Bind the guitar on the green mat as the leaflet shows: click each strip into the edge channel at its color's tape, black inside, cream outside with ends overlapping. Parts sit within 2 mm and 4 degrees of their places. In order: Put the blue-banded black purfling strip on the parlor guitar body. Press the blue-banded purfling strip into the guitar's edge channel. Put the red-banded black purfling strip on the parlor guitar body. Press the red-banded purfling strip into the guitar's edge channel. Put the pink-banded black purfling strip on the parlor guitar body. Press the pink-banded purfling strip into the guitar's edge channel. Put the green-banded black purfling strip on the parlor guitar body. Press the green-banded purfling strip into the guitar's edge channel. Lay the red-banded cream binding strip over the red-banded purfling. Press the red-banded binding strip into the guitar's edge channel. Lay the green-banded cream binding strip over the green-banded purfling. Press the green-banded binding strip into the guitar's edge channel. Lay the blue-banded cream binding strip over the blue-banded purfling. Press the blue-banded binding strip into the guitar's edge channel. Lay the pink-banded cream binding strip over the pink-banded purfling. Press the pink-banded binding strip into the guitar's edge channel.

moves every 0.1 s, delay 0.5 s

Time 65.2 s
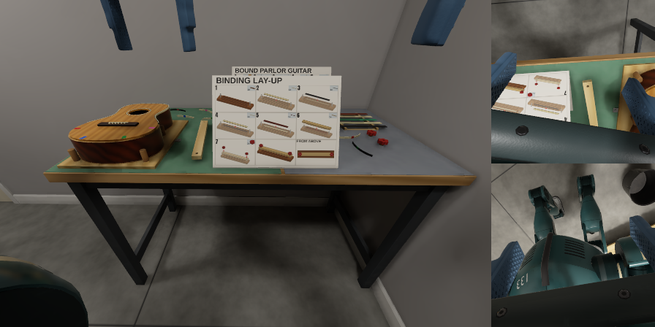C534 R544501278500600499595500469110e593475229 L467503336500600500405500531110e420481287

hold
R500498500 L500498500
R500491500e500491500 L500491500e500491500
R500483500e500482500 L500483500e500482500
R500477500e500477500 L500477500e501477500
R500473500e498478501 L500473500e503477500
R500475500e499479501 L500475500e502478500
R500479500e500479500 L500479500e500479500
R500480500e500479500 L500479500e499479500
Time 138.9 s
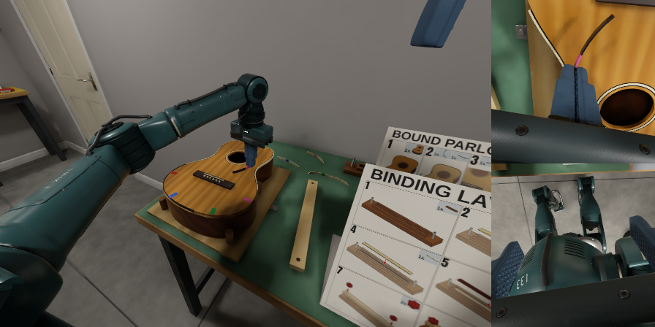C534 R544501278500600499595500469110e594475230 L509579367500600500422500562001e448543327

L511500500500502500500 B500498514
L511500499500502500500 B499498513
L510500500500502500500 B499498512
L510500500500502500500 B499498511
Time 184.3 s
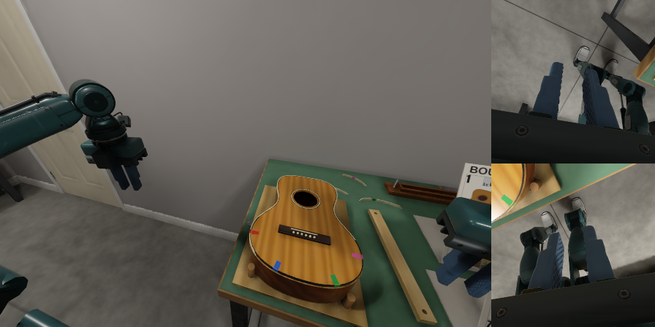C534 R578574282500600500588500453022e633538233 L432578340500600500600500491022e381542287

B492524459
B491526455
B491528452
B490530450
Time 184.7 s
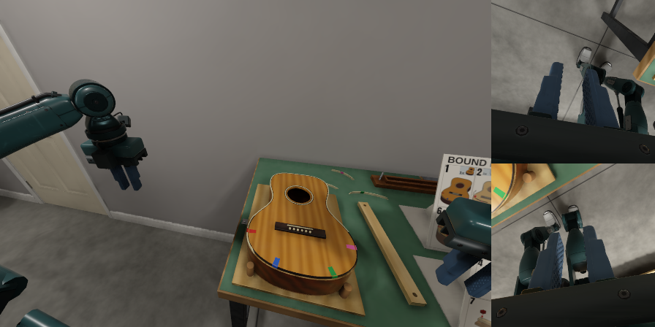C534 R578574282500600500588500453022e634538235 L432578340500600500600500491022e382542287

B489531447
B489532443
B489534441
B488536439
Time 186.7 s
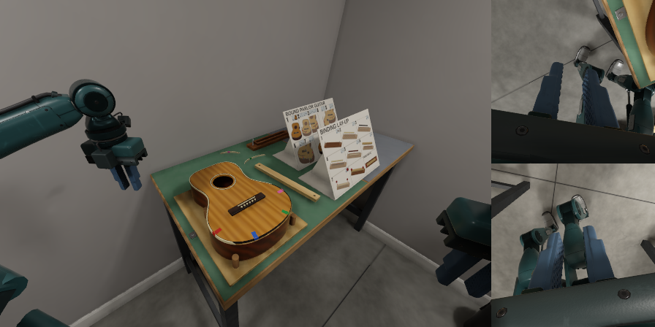C534 R578574282500600500588500453022e634538235 L432578340500600500600500491022e381542287

B487540431
B487539433
B488538435
B488537437
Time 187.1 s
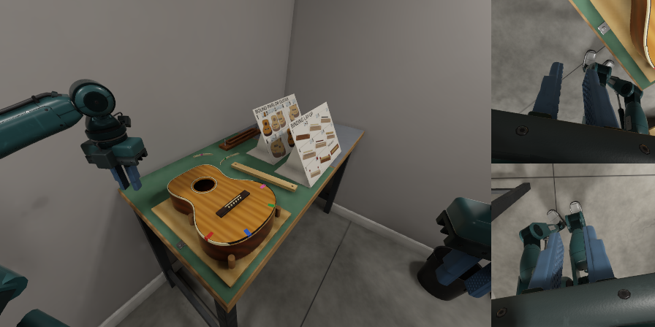C534 R578574282500600500588500453022e632538231 L432578340500600500600500491022e381542290

B488536438
B488535440
B489533443
B490531446
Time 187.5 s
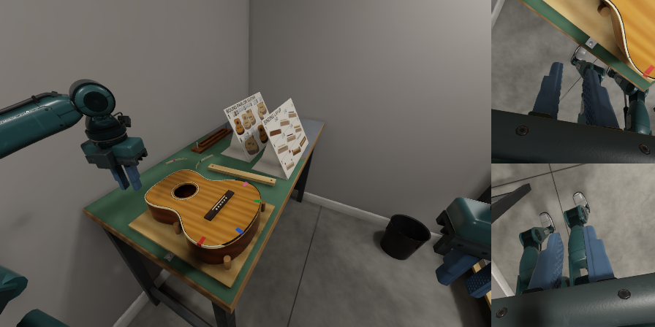C534 R578574282500600500588500453022e632538232 L432578340500600500600500491022e381542289

B490530448
B490529450
B490527454
B491525457
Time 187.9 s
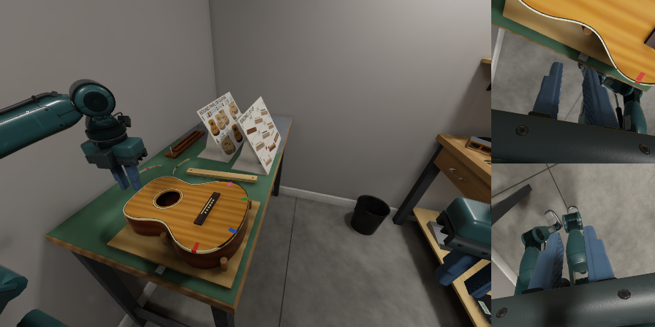C534 R578574282500600500588500453022e634538235 L432578340500600500600500491022e382542287

B492523460
B493522463
B493519467
B494517470
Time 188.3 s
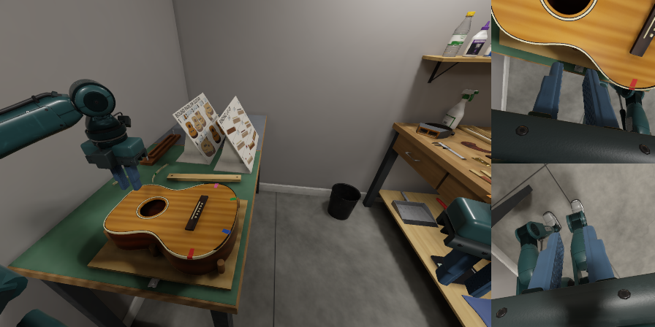C534 R578574282500600500588500453022e632538232 L432578340500600500600500491022e381542288

R500500500 B494515474
B495513478
B496511481
B497508485
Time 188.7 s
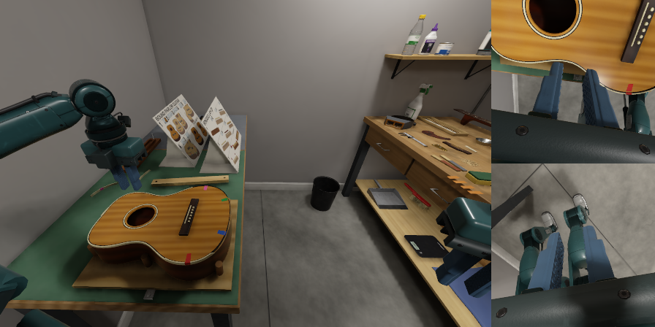C534 R578574282500600500588500453022e633538233 L432578340500600500600500491022e381542288

B498506489
B498504493
hold
B498503494
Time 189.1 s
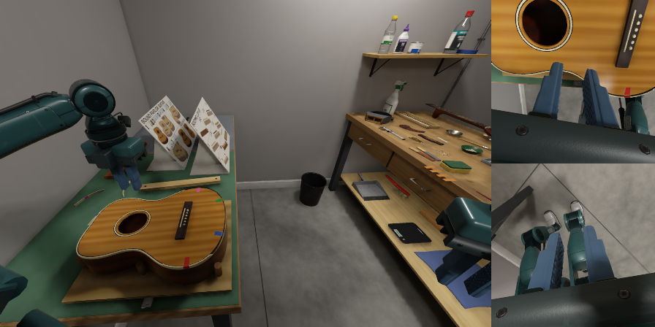C534 R578574282500600500588500453022e633538234 L432578340500600500600500491022e382542287

B495508484
B490514470
B486521457
B483527446
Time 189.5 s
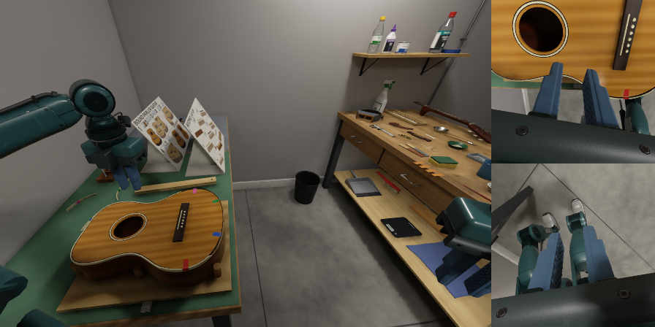C534 R578574282500600500588500453022e634538235 L432578340500600500600500491022e381542286

B480531437
B478534430
B477537425
B478537425
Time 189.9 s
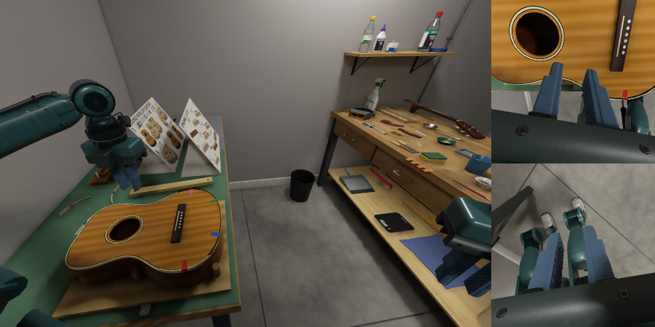C534 R578574282500600500588500453022e632538232 L432578340500600500600500491022e381542288

B478537426
B479535430
B480531435
B483526445
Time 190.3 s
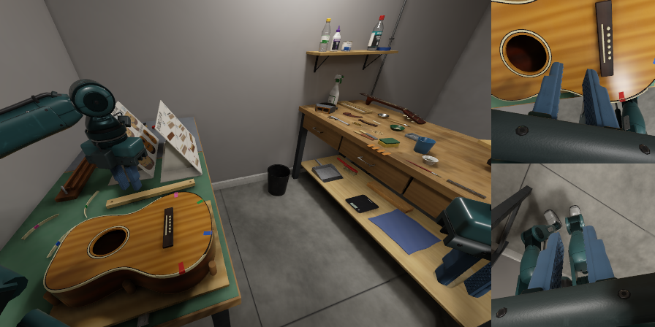C534 R578574282500600500588500453022e632538230 L432578340500600500600500491022e381542289

B486521455
B490516467
B494509481
hold
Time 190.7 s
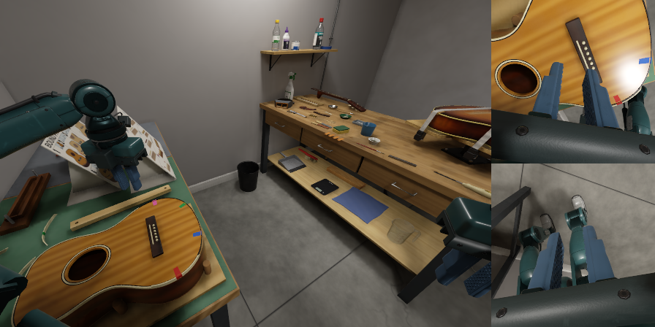C534 R578574282500600500588500453022e632538231 L432578340500600500600500491022e381542289

hold
hold
hold
hold
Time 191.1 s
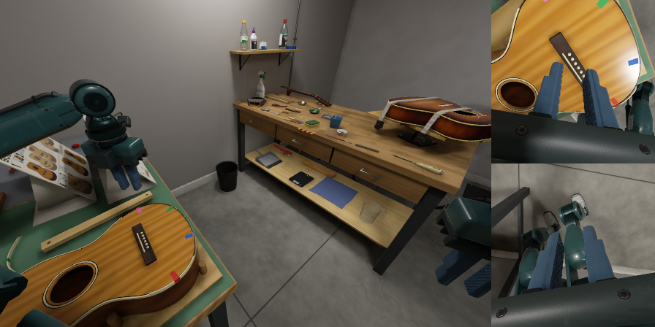C534 R578574282501600500588500453022e634538234 L432578340500600500600500491022e382542287

R500501500 L500501500
R500506500e500506500 L500506500e500506500
R500513500e500514500 L500513500e500514500
R500520500e500520500 L500520500e500521500
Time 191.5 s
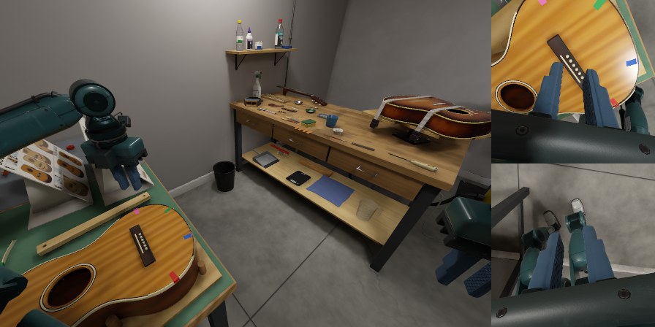C534 R578574282500600500588500453022e633538235 L432578340500600500600500491022e381542286

R500525500e500524499 L500525500e500523500
R500528500e500525499 L500528500e500523499
R500527500e500525499 L500527500e500523499
R500524500e500524500 L500524500e500523500
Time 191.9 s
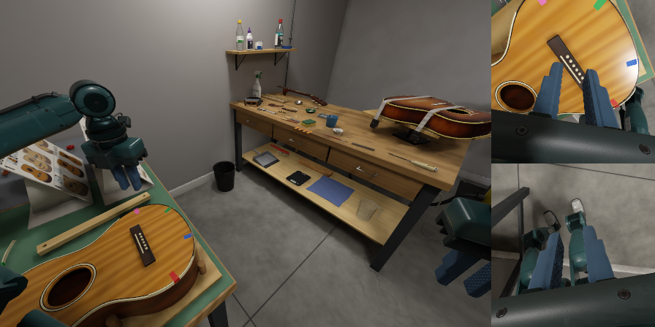C534 R578574282500600500588500453022e634539235 L432578340500600500600500491022e381543287

R500522500e500523500 L500522500e500524500
R500521500e500522500 L500521500e500523500
R500522500e500522500 L500523500e500523500
R500520501e500521501 L500520500e500522501
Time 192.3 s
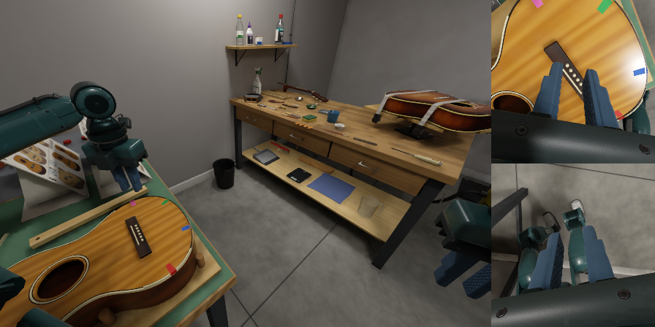C534 R578576281500600500588500453022e634540235 L432579340500600500600500491022e381543286

R500514500e500518501 L500514500e501519502
R500506500 Le501510501
hold
R500500500
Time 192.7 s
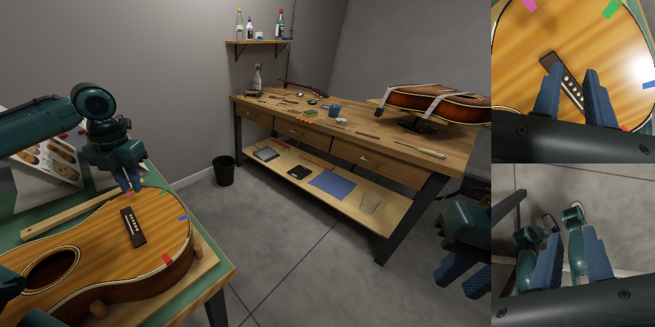C534 R578576281500600500588500453022e634540235 L432579340500600500600500491022e381543286

hold
hold
L487501496500496500500
L471500492500491500500
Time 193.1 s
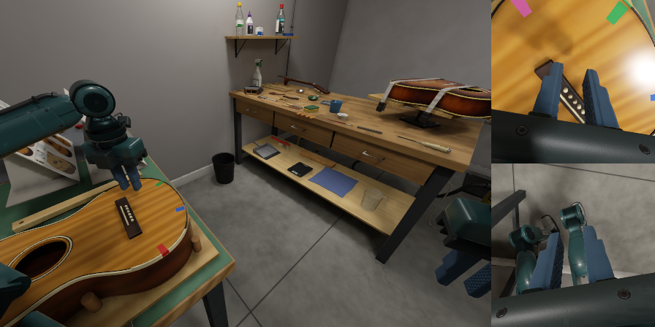C534 R578574282500600500588500453022e634538235 L432577340500600500600500491022e381542286

L455500487500487500500
L445500484500484500500
L441500483500482500500
L440500483500482500500e490499458
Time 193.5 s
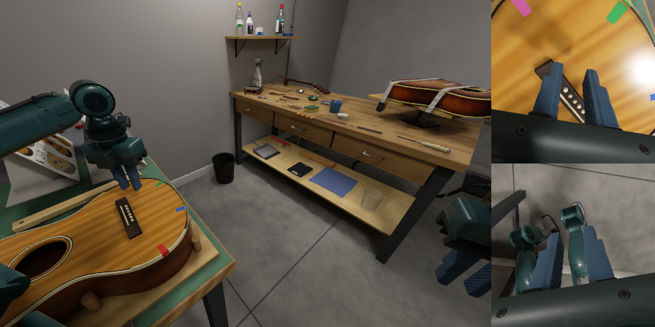C534 R578574282500600500588500453022e633539235 L430578339500600500600500493022e380542285

L441500483500483501500e493502463
L440500483500482501500e496500466
L441500483500482500500e498497471
L440501483500482501500e499499476
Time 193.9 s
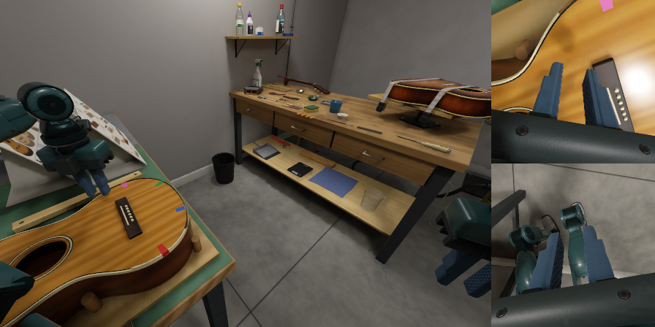C534 R578574282500600500588500453022e634539235 L408578333501600500599499516022e374540268

L440504484500482501500
L440507485500482501500
L441512488500482501500
L442518491500482501500
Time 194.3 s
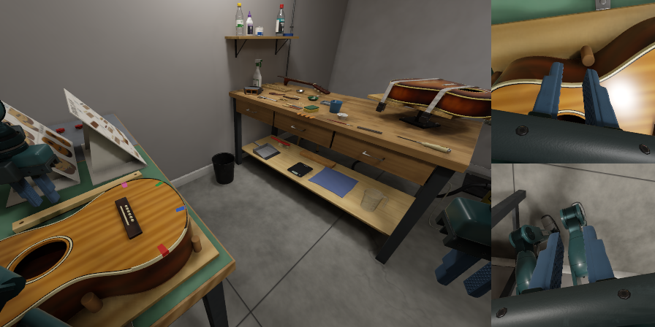C534 R578574282500600500588500453022e634539235 L383578326501600500591499541022e372540253

L445526495500483501500
L449532499500483501500
L457536503500484501500
L464538506500485501500
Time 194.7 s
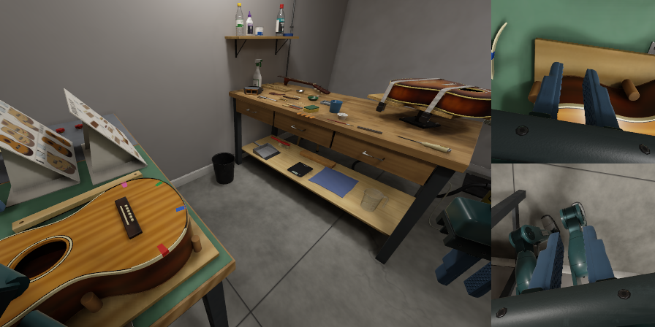C534 R578574282500600500588500453022e634539235 L357581320500600500577499564022e372539247

L474535508500489501500
L483527508500493501500
L492516506
hold
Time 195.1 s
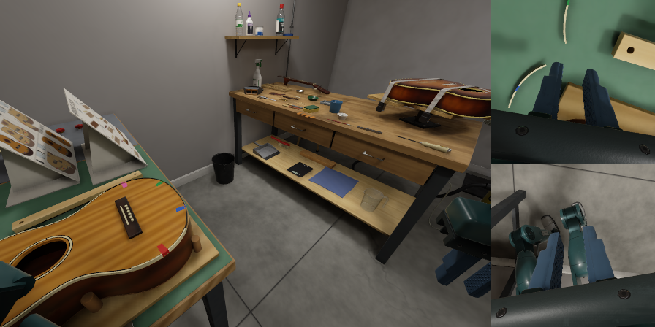C534 R578574282500600500588500453022e634539235 L333596319501600500556500583022e372540253

hold
hold
L500500501
hold
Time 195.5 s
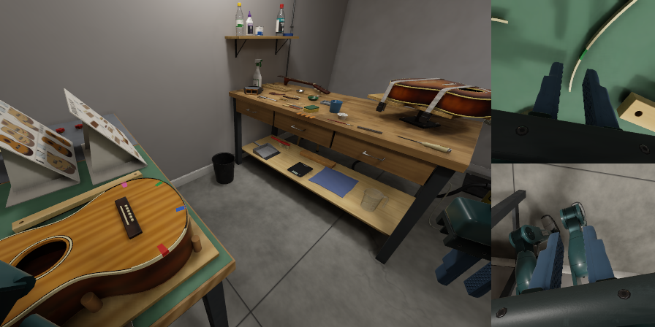C534 R578574282500600500588500453022e634539235 L327605321500600500548500588022e373541262

L502503501500499500500
L505508501
L505512500500499500500
L502512500
L500508500
hold
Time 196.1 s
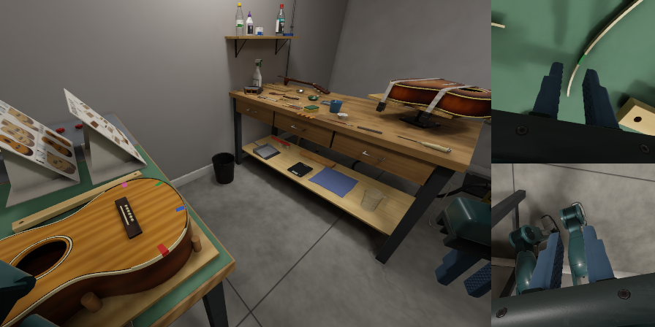C534 R578574282500600500588500453022e634539235 L327605321500600500548500587022e373541262

hold
hold
L500500500500500500478
hold
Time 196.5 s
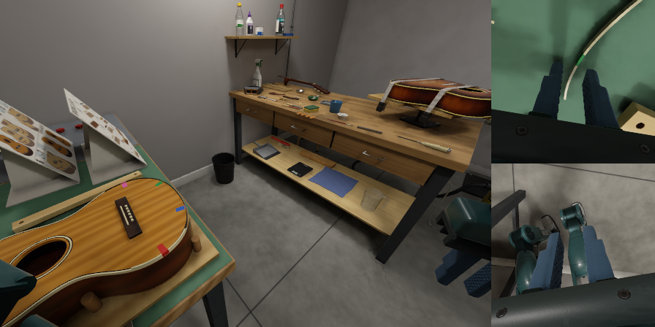C534 R578574282500600500588500453022e634539235 L329610321500600500547500588022e373542262

hold
hold
hold
hold
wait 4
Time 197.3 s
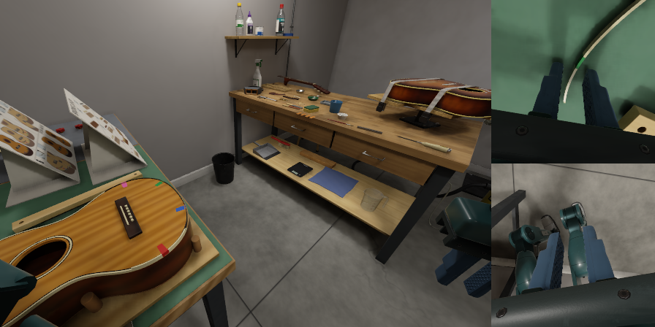C534 R578574282500600500588500453022e634539235 L328610321500600500547500588021e373542262

L505495498500499500500
L512485494500498500500
L521473489500489500500e497497470
L530462486500473499500
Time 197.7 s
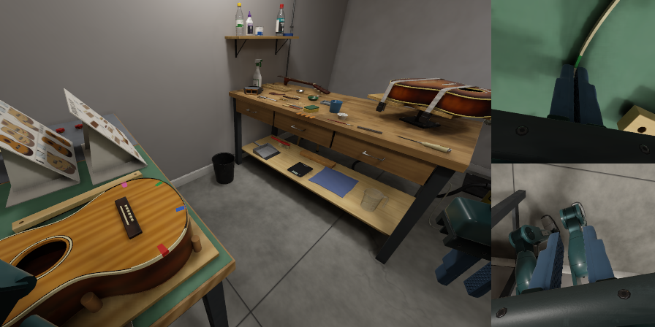C534 R578574282500600500588500453022e634539235 L328610321500600500547500588002e373542262

L537458487500461499500
L543459490500457499500
L547462495499457499500
L550466501499457499500e501498491
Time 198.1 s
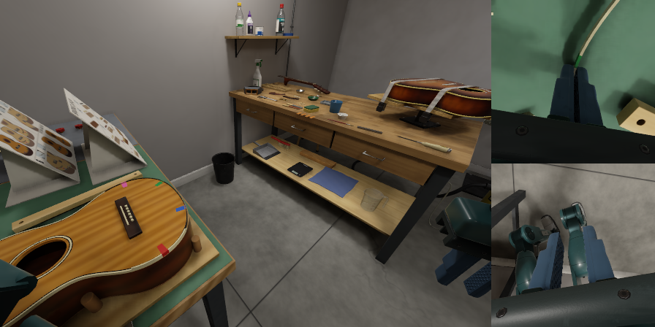C534 R578574282500600500588500453022e634539235 L332606320499600500545500590002e372541255

L552472507499456499500e500500500
L554478513500456499500e499501510
L555483519500456499500
L555489524500457499500
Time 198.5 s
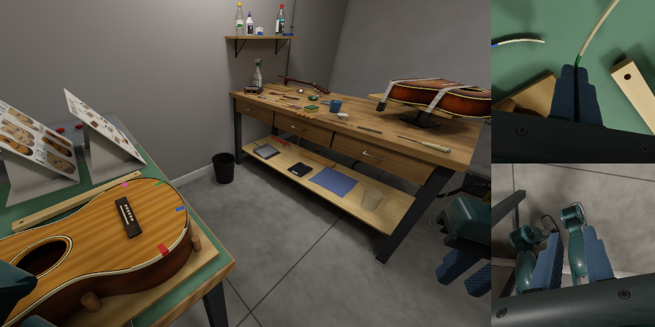C534 R578574282501600500588500453022e634538235 L348588315499600501491499600002e373537242

L555494528499457499500
L554497531499457499500
L552499532500457499500
L551500532500457500500
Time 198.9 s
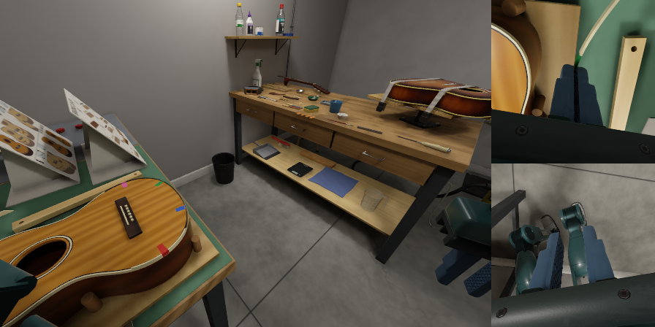C534 R578574282501600500588500453022e634539235 L370577318499600501433499575002e373537245

L551500532500456500500
L551501532501456500500
L551502532501456500500
L551504532501456500500
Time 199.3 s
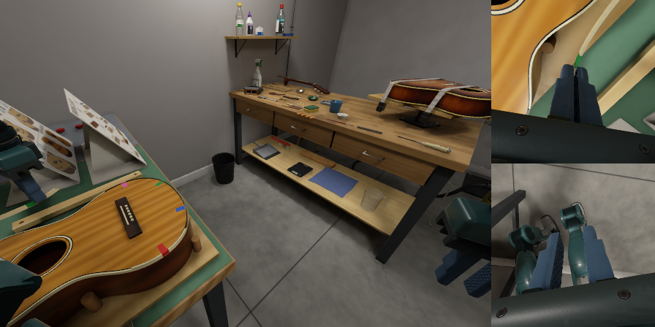C534 R578574282501600500588500453022e634539235 L393575330499600499402499521002e373538262

L548506531500458500500e526506544
L546508529500460500500e527503540
L538512524501468500500
L527516517501478500500
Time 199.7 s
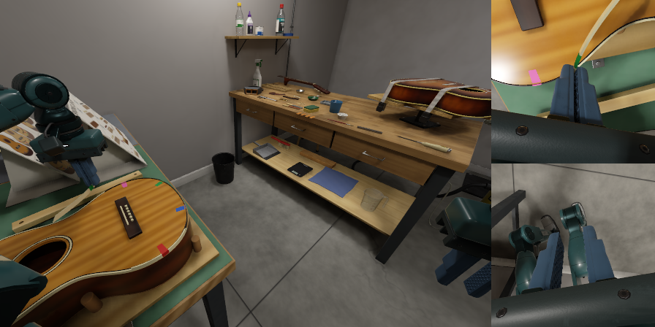C534 R578574282501600500588500453022e634539235 L414575344499600500409499458002e380542284

L515514509501487499500
L506508504
L501502501500499500500
hold
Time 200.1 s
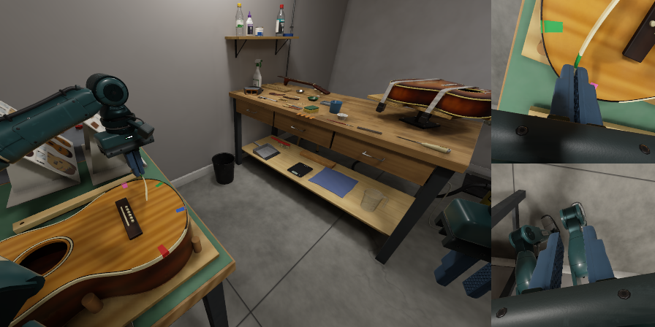C534 R578575282500600500588500453022e634539235 L435578356499600499448499415002e391545301

hold
L498503500500499500500
L497507501
L498508500500499500500
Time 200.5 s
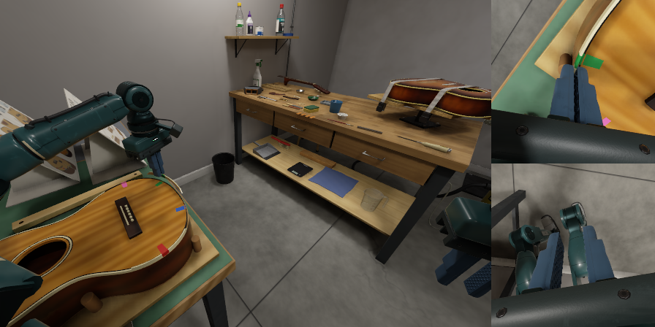C534 R578574282500600500588500453022e634539235 L440582360500600500462500407002e394546303

L498507499
L498505497
L498502497
L499501498
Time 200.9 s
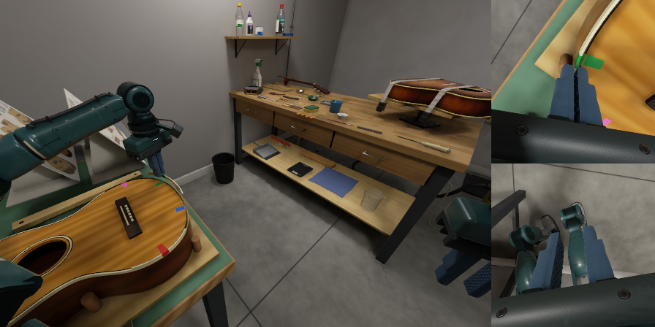C534 R578574282500600500588500453022e634539235 L440583360500600500463500407002e394546303

hold
L500502499
L500503499
hold
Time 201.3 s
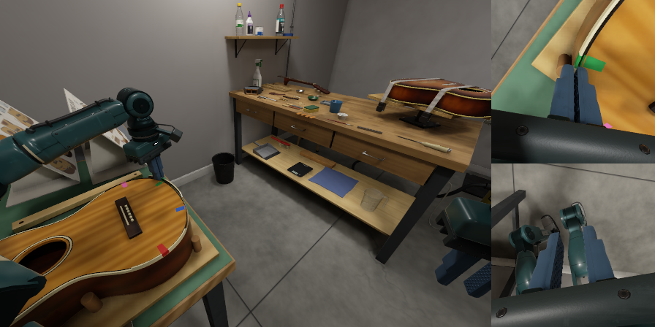C534 R578574282500600500588500453022e634539235 L439586359500600500464500407002e393547302

hold
L500502500499500500520
L500500500
L499498498
L499495496
L502495491
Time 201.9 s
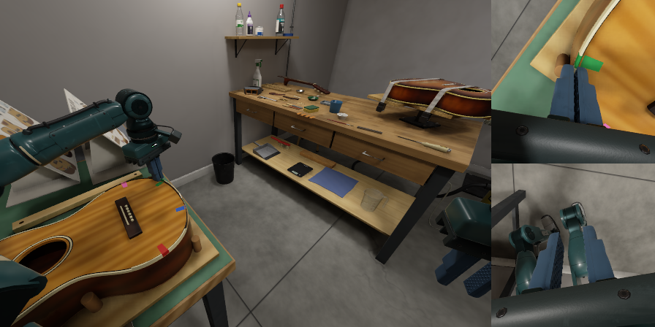C534 R578574282500600500588500453022e634539235 L439586359500600501464500407002e392547302

L504498487
L503502490
L501504496
L500505500500500500500
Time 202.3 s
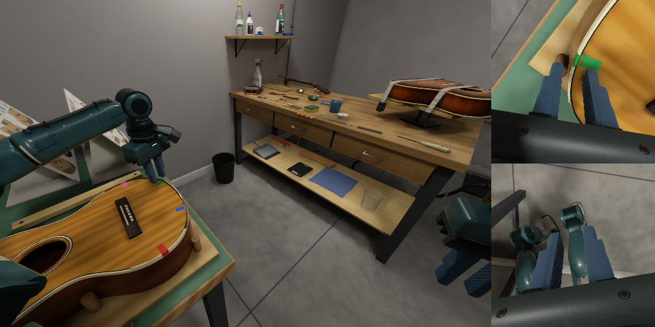C534 R578574282500600500588500453022e634539235 L439585358500600500464500407022e392547301

L500505500
L500505500
hold
hold
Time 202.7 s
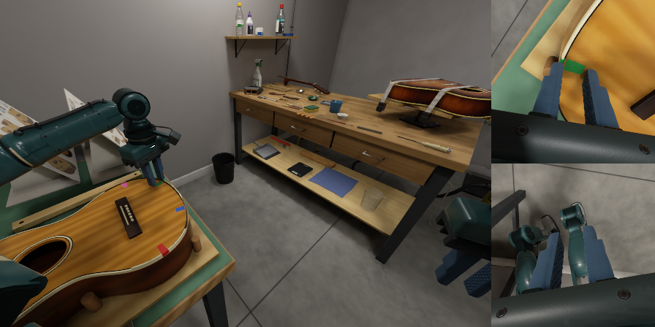C534 R578574282500600500588500453022e634539235 L440585355500600500464500407022e391546300

L500501500
L498496499
L491488494
L481481488500502500500
L467483478500506500500
L455487470500509500500
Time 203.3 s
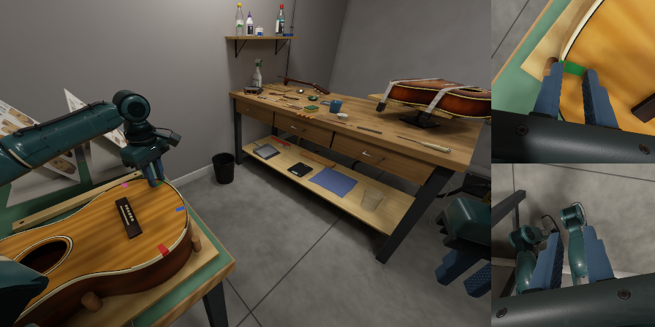C534 R578574282500600500588500453022e634539235 L440586355500600501464501407022e390547300

L448492466500511500500
L447495466500512500500
L448498466499512500500
L447499465499511500500e486490445
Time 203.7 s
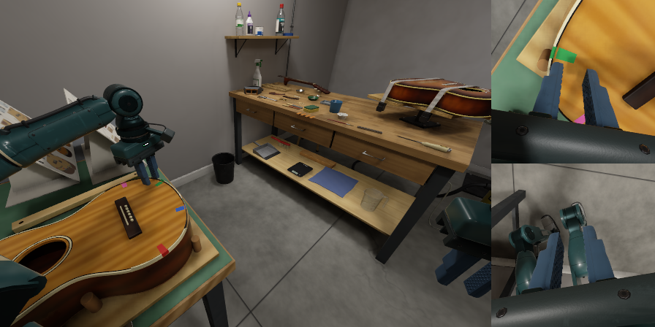C534 R578574282500600500588500453022e634539235 L434580351500600500462500408022e385544293

L447500466500511500500e491493446
L448500466500512500500e495494447
L448500466500512500500e499495451
L447500465500512500500
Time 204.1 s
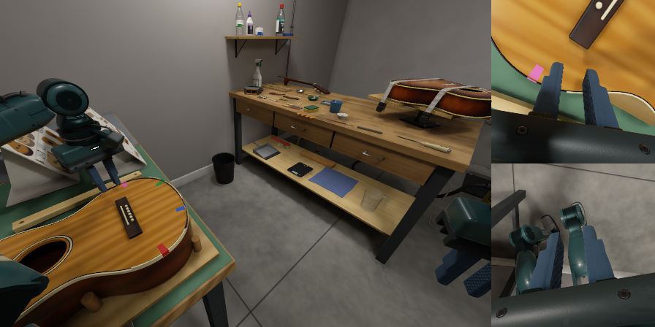C534 R578574282500600500588500453022e634539235 L412577337500600501447500415022e375539270

L447501465499511500500
L448503466499511501500
L448507467500512501500
L449513467500512501500e506504474
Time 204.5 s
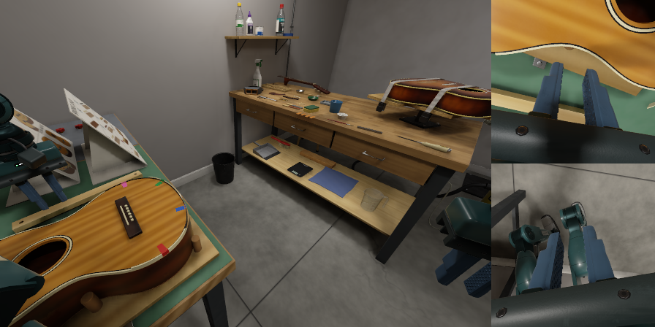C534 R578574282500600500588500453022e634538235 L390577322500600501433501425022e373536247

L452522469500512500500
L457532472500512500500
L467541478500511501500
L478544485500510501500
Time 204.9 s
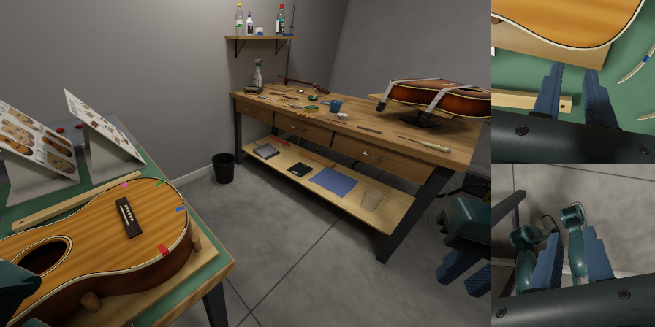C534 R578574282500600500588500453022e634538235 L367578307500600500422500438022e375535232

L488541492500507501500
L494532497500505501500
L498518499
L500506500
